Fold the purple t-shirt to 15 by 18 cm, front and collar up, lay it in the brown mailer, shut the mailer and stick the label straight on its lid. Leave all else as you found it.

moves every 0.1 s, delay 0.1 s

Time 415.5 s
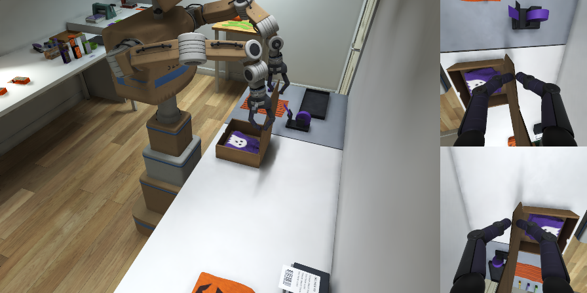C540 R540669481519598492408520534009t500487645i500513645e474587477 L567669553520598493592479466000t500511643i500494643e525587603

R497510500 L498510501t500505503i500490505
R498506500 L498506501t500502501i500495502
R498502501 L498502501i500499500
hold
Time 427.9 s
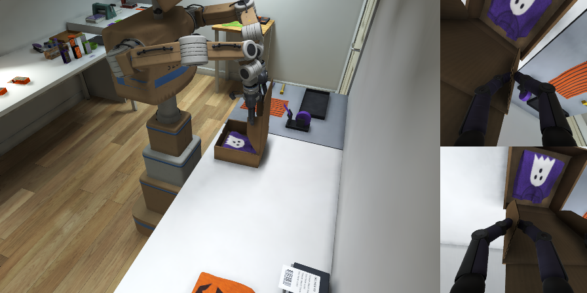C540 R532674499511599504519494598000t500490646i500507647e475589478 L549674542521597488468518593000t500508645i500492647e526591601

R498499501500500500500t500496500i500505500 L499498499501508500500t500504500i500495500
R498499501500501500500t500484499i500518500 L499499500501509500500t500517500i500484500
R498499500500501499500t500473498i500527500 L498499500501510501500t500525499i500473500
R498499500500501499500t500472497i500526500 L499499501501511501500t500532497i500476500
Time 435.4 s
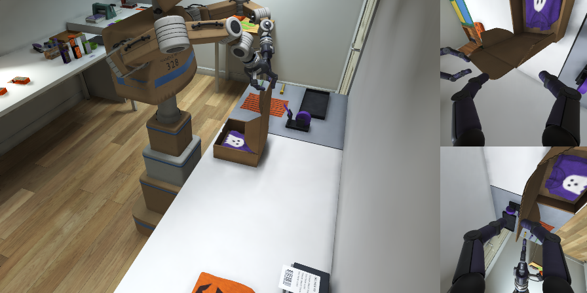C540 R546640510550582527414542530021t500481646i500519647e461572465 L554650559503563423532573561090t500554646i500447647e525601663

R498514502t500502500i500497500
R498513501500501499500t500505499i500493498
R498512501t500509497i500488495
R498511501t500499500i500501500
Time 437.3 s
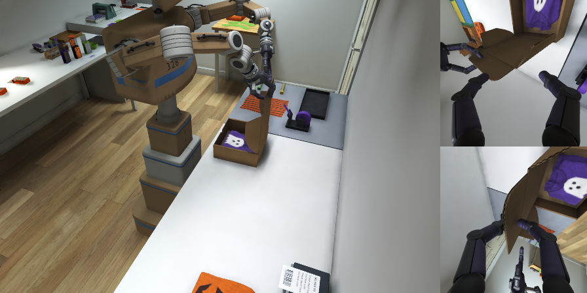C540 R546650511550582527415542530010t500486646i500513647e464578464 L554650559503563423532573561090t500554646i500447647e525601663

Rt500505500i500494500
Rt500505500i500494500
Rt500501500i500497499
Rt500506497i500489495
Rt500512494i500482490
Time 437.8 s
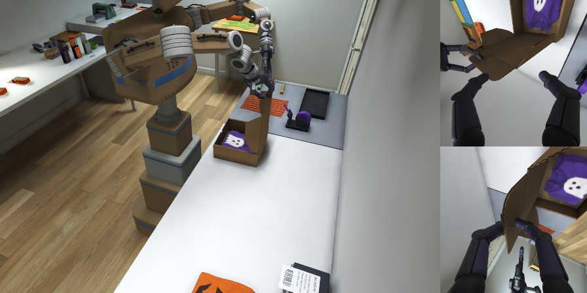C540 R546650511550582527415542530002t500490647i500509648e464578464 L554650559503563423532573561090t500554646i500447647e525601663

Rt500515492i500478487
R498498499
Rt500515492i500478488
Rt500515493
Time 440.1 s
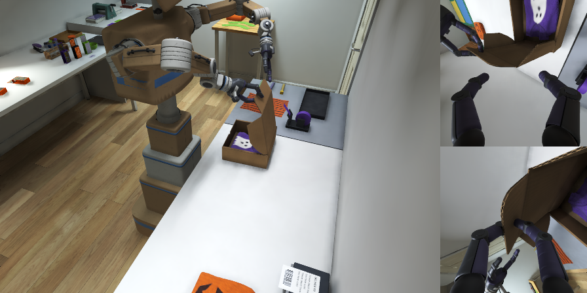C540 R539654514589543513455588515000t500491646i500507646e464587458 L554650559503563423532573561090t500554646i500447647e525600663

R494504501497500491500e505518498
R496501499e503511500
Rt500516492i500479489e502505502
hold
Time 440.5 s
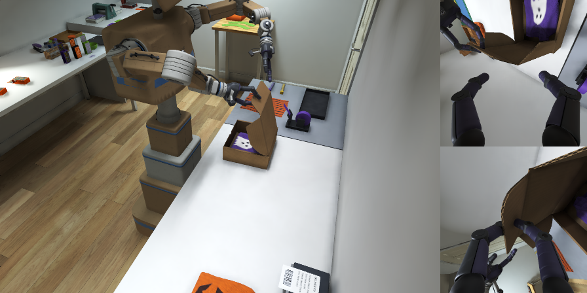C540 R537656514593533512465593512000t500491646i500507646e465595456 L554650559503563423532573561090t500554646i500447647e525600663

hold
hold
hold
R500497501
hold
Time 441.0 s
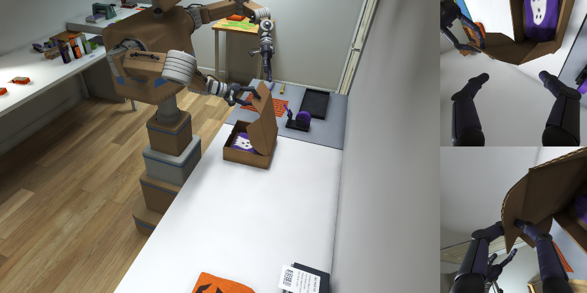C540 R537656514594533512466593512000t500491646i500507646e465595457 L554650559503563423532573561090t500554646i500447647e525600663

hold
hold
R500501500500500498500
R500504500499499496500e507507508
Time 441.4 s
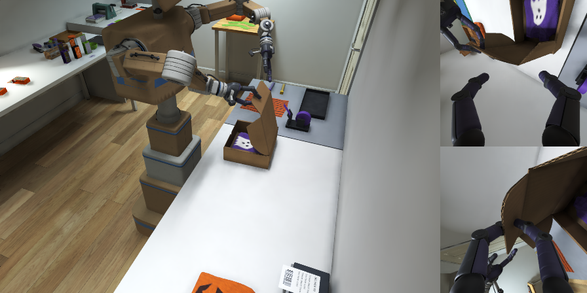C540 R537656515594533512465593512000t500491646i500507646e465595457 L554650559503563423532573561090t500554646i500447647e525600663

R499504501498499494500e511513510
R498503501498500492500e513525512
R497504501497500490500e511547511
R497505500496500489500e507561508
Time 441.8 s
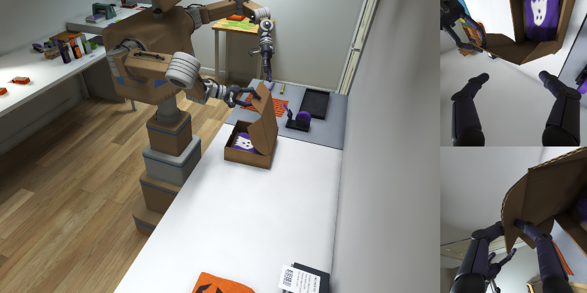C540 R537657515595527513471595510000t500491646i500507646e468600460 L554650559503563423532573561090t500554646i500447647e525600663

R497505499496500488500e496568502
R497506499496501486500e483575496
R496507498495501486500e476569495
R496506497495501487500e476554498
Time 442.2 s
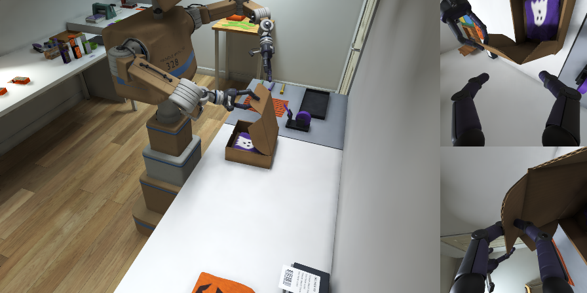C540 R536659516598514512486599505000t500491646i500507646e467625460 L554650559503563423532573561090t500554646i500447647e525600663

R496506498496501488500e480541502
R497506499497501489500e484531504
R497503500498500493500e490518503
R498501500499500497500t500517491i500480490
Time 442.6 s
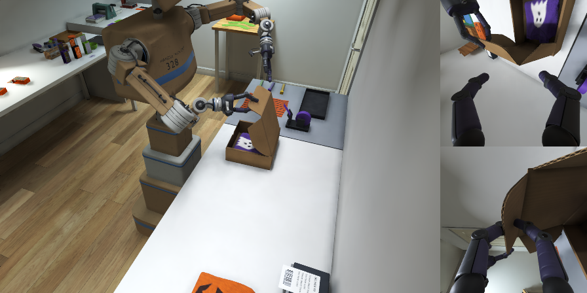C540 R535661515599499511502600500000t500491646i500507646e459643460 L554650559503563423532573561090t500554646i500447647e525600663

R498500499
hold
Rt500513494i500485493 Lt500502500i500497500
Rt500504498i500495498
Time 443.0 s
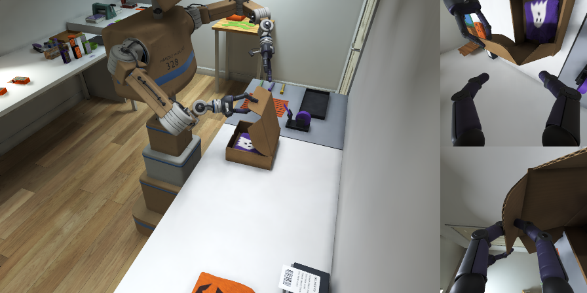C540 R535662515599496511504600499000t500491646i500507646e458645460 L554650559503563423532573561090t500554646i500447647e525600663

Rt500499500i500501500 Li500498500
Rt500497500i500503500
Rt500496500i500506500
Rt500485499i500519500
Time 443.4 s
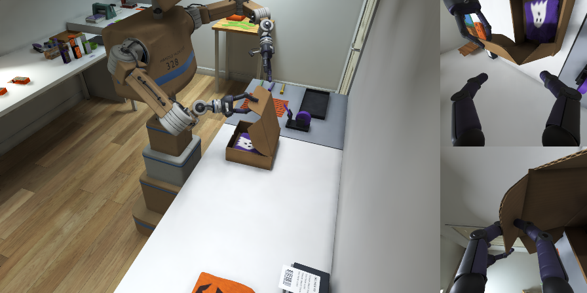C540 R535661515599496511504600499004t500487647i500508646e458645460 L554650559503563423532573561094t500556646i500445647e525600663

Rt500476498i500528500
Rt500465497i500535500
Rt500457494i500533500
Rt500463493
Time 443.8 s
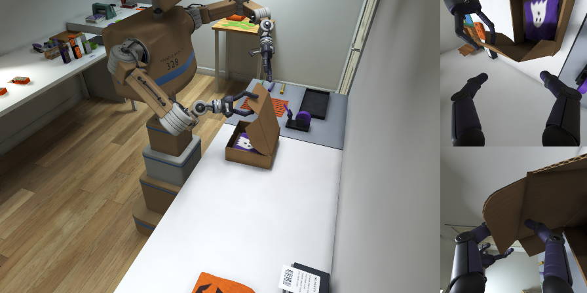C540 R535662515599496511504600499055t500462646i500533647e458645461 L554650559503563423532573561094t500556646i500445647e525600663

Rt500474493
Rt500500502
Rt500514506
Rt500517506
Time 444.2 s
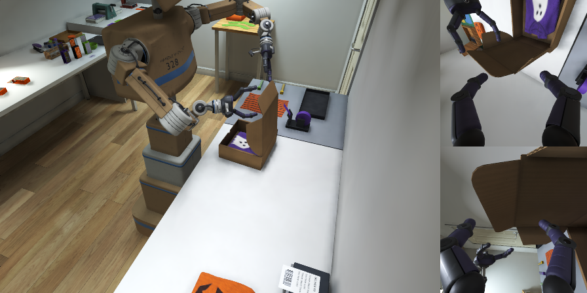C540 R535662515599496511504600499112t500426640i500555647e458645461 L554650559503563423532573561094t500556646i500445647e525600663

Rt500511503
hold
hold
hold
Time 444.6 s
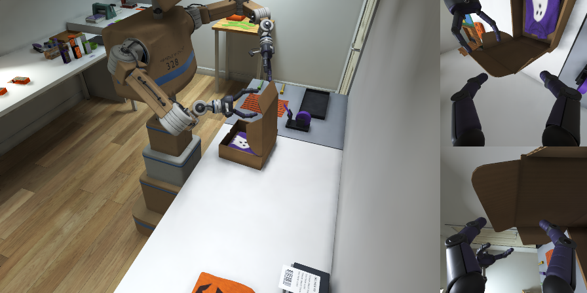C540 R535662515599496511504600499095t500443646i500555647e458645461 L554650559503563423532573561094t500556646i500445647e525600663

R498498500
R498495500501500503500
R496491501502500507500e499492491 L499499499
R494488500503500509500e496492488 L500499499
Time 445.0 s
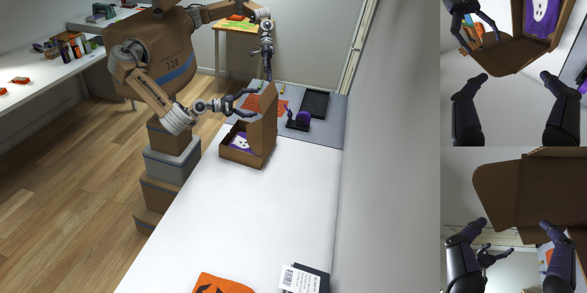C540 R535661515599499511501600500095t500444646i500555647e458644460 L554650559503563423532573561094t500556646i500445647e525600663

R492488500504500510500e494493487 L500499499500500501500
R490486498504500510500e491493485
R487486497504499511500e489492483 L500499499
R486487494505499511500e489483478 L500499499
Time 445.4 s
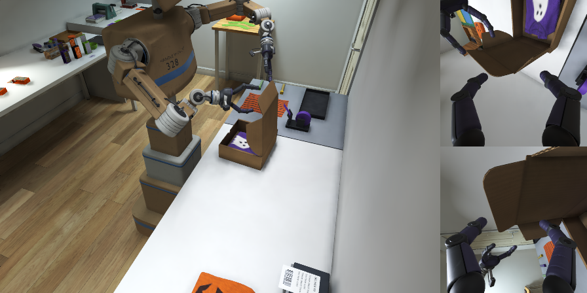C540 R532656515598513511486599505095t500444646i500555647e455642455 L554650559502563423531573561094t500556646i500445647e525600663

R487487492505498511500e490466472 L500499499
R489488492505497510500 L500499499500500501500
R490490493505497509500
R489492491505497510500 L499499499
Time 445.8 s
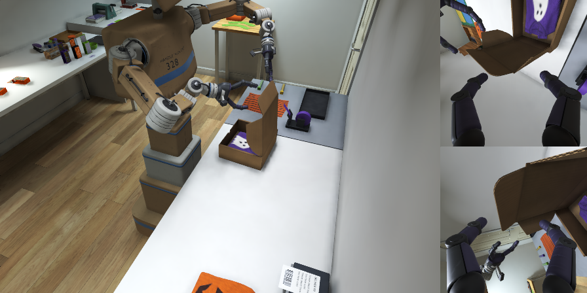C540 R528652512595527515472595511095t500444646i500555647e451630445 L555651559501563423531573561094t500556646i500445647e526600662

R489493487506497512500 L500499499
R489495482506497514500
R490495481506496516500 L501499500500500501500
R492494482507496517500 L501499499
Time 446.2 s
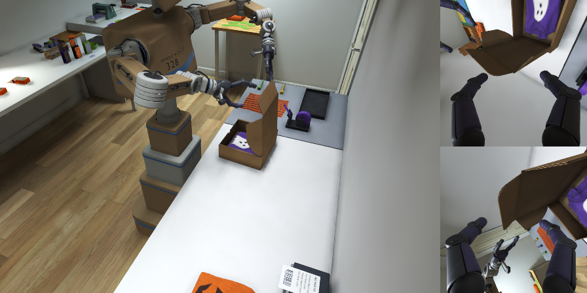C540 R525649507589539522457589517095t500444646i500555647e446603438 L555651559501563423531574561094t500556646i500445647e526600662

R494495485507496517500 L501499499
R495496488508498516500 L500499499500499501500
R496497491510502513500 L500499499
R497497492511507511500 L501500500500500501500
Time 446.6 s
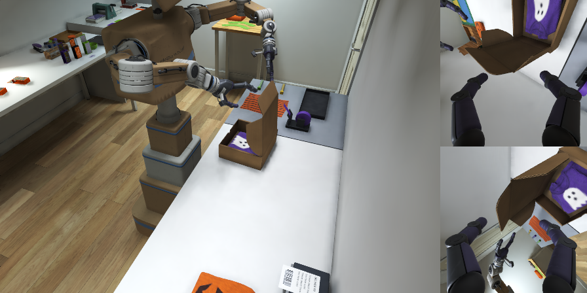C540 R522647501578555531438574525095t500444646i500555647e438590436 L556651558501563423529574561094t500556646i500445647e526600661

R498498493511509511500 L501500500
R499498494512509511500 L501499499500500501500
R499499494512510511500 L501499499
R499499493512510510500
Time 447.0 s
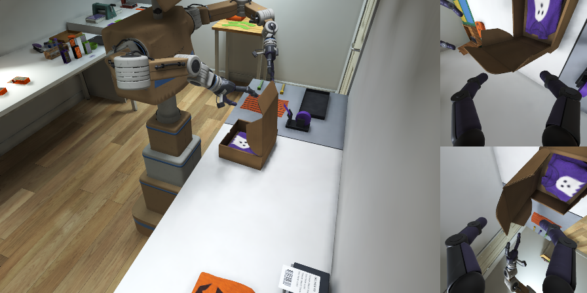C540 R522647498572561532431558544095t500444646i500555647e436588436 L557651558500563423528574561094t500556646i500445647e527601660

R500498493512510510500 L500499500500500501500
R500498492512510511500 L501499499
R501498492513510511500 L501500499500500501500
R501498493513510511500e501497502 L501500500
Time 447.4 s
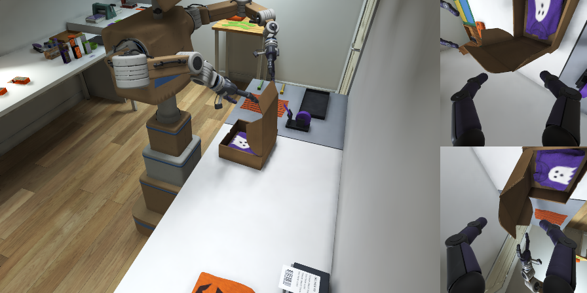C540 R522647495567567533432537563095t500444646i500555647e435587436 L558652557499563423527575561094t500556646i500445647e527601659

R501498493512510511500 L501499500500500501500
R502498494512510511500 L501499499
R502498494512510511500 L501499499
R503499494512510511500 L501499499500500501500
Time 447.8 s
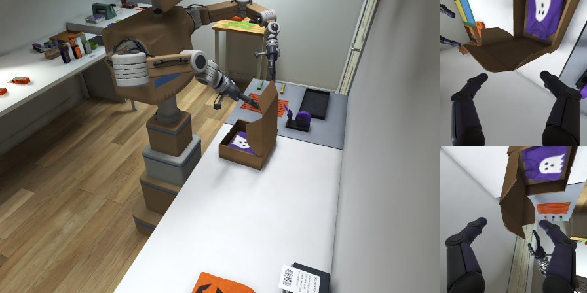C540 R523647492561571536438513578095t500444646i500555647e435586436 L559652557498563423526575561094t500556646i500445647e528601658

R503499494512509510500 L501499499
R503499494513509510500 L501500499
R503498494512510510500 L501500500500500501500
R504498495512510510500 L501499500
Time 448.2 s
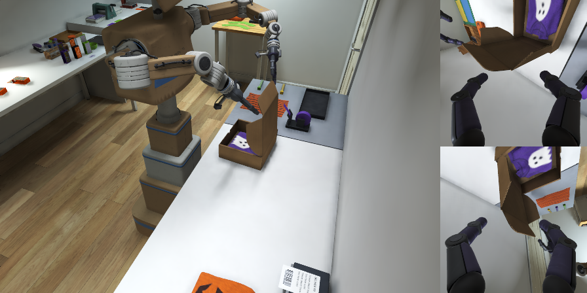C540 R525647490555573541450489586095t500444646i500555647e436587436 L560652557497563423525575561094t500556646i500445647e528601657

R504499496512509510500 L500499500
R504500496512509510500 L500499500500499501500
R505500496511509509500 L501499499
R505500496511509509500 L501499499
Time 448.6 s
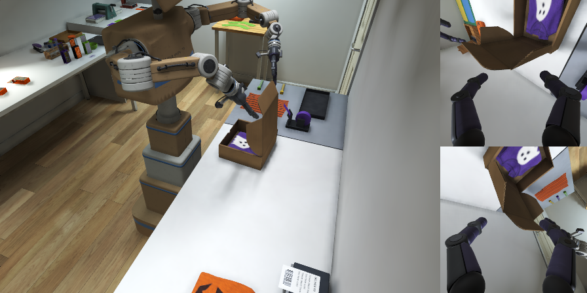C540 R527647488550573547465468588095t500444646i500555647e438589436 L561653557497563423523576561094t500556646i500445647e528601657

R505501496511509508500
R505502497511509508500 L500500500500500501500
R506503497511509508500 L501500500
R506503497511508508500
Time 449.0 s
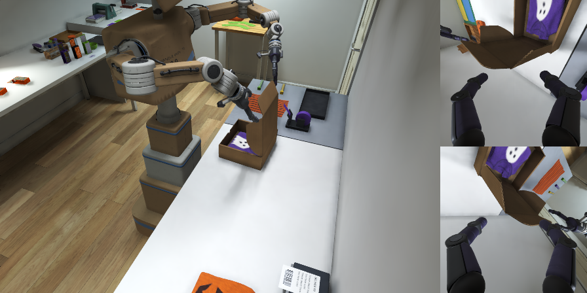C540 R530648486547571552481451585095t500444646i500555647e440592437 L562653556496563423523576561094t500556646i500445647e529601656

R506503497510508507500e508505503 L500499500
R506503498509508507500 L500499499499500501500
R506503498509507507500 L500499499
R506504499509507506500 L500499500500500501500
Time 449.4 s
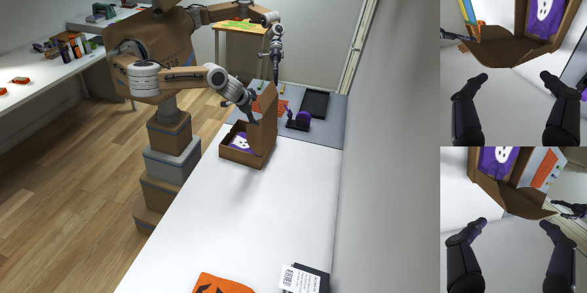C540 R533650485546569557497438578095t500444646i500555647e443594437 L562653556495563422522577560094t500556646i500445647e529602655

R505504499509507506500 L500499500
R505503499508506505500 L500499500
R505503499507506505500 L500499500
R505503499507506505500 L500499500
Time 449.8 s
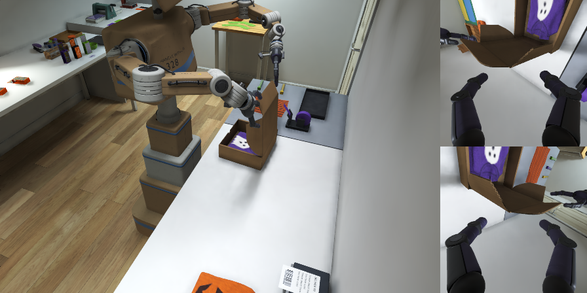C540 R536652484545565561510429570095t500444646i500555647e446598438 L563653556495563422521577561094t500556646i500445647e529602654

R504502499507505505500 L500499500500500501500
R503502499506504504500
hold
hold
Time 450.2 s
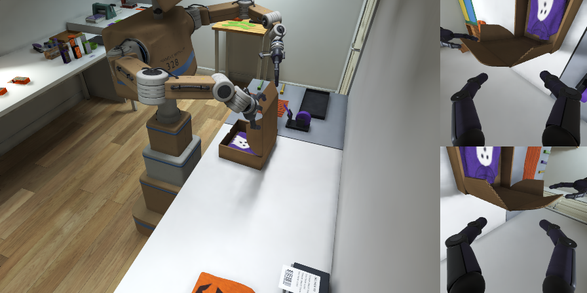C540 R538654484545563564519424562095t500444646i500555647e448601439 L564654556494563422521577561094t500556646i500445647e529602654

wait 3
R499499500
hold
L499499501
R498499501
hold
hold
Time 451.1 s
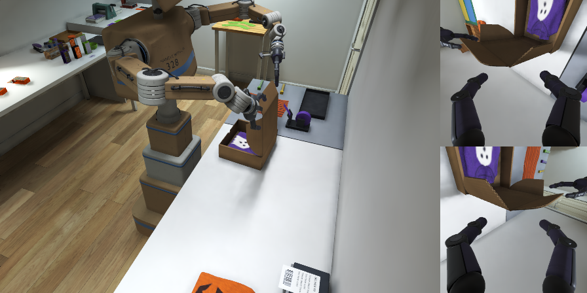C540 R538654484545563563519424562095t500444646i500555647e448601439 L564654556494563422521577561094t500556646i500445647e529602654

R498499501501501502500 L501498497500501502500
R498499501503502503500 L504499494500503503500
R498500501504503504500 L505500491500504505500
R498500501505503504500 L505500490500505506500
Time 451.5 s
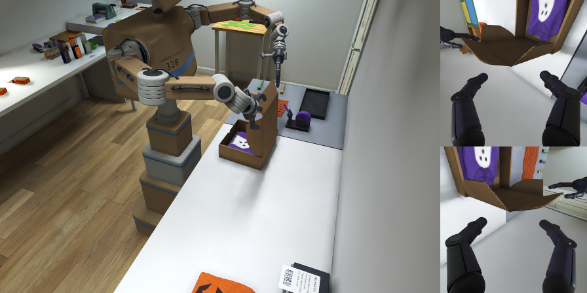C540 R538654484545562564523423559095t500444646i500555647e448601439 L565654554490562422520578560094t500556646i500445647e530602651

R497500503505502505500 L504501489500505506500
R497501503505502505500 L503501488499505506500
R497502504505503505500 L500502488499506507500
R497503504506504505500 L498503487499506507500
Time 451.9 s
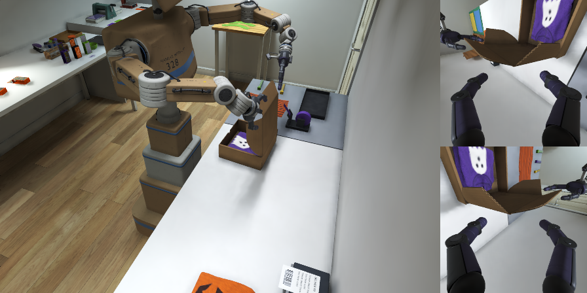C540 R537655485543561567530421553095t500444646i500555647e449603439 L567655549479560423517580558094t500556646i500445647e533602640

R498504506504502504500 L496504488500504505500
R499505508502501502500 L493505489500502503500
R501507512 L491507490
R503507513 L491508490
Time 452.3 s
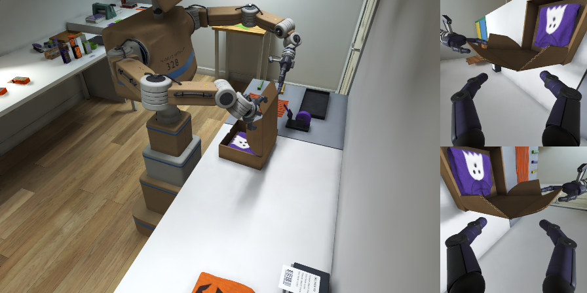C540 R537657488542560569536420548095t500444646i500555647e449605440 L565657544470558424514581557094t500556646i500445647e534603629

R504507513 L491508491500500500500
R503507512 L492507492
R501504507 L494504495
hold
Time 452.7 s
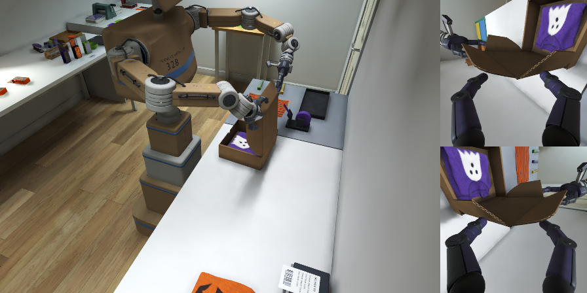C540 R539661492542560569536420548095t500444646i500555647e452608441 L563661540470558425514581557094t500556646i500445647e534606627

hold
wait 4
L498499502
hold
hold
